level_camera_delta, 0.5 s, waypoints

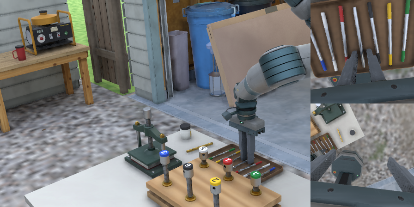R 56 225 1712, 0 100 0, -2 0 100, 128. L 262 782 1382, 0 100 0, -58 0 82, 23. Camera 1580, -4 36 93, 100 10 0

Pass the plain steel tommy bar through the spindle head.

R501500499500500500500 L500500500500500500477
